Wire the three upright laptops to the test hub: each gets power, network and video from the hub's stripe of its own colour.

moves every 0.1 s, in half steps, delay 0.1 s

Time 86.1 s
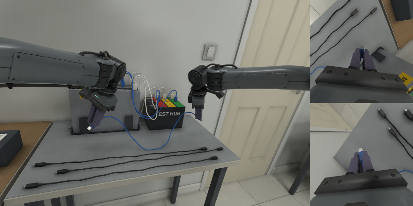C520 R559572415522594525464532412014e608507337 L451569374469595506417470548014e436507287

R458458527513520525500 L528450547527480488500
R456460531513522525500 L527450548529480489500
R456464531513522525500 L527450548528480487500
R456468531513522525500 L527452548527482488500
R457472533513522525500 L527454548527482488500
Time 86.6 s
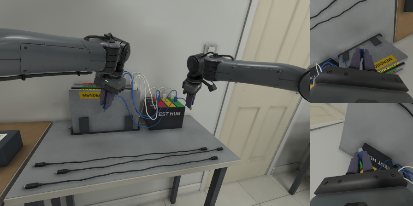C520 R547562423505594534440530426014e600509334 L459555387477594525407471523014e437507290

R457476536515522524500 L524458548528480487500
R457482536515522524500e461506493 L523460546528480487500
R460490536516520526500e453508487 L523462546529482489500
R460498536516520526500e454506486 L520466543527482488500
R462504536516520526500e456504487 L519470542527480488500
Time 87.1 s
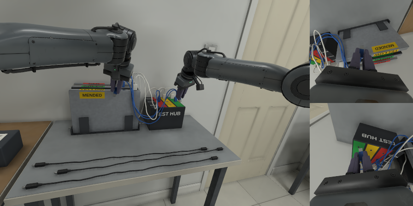C520 R536558432493589546421523443014e590511332 L465545398481588544402478501014e435506294

R465504536516522526500e456502487 L520476540528480487500
R467508532516520526500 L513482538528480487500e498496517
R470510530516520526500 L511488535527482488500
R478510526515518524500 L511496532525484490500
R479508522513518523500 L507500528521484491500
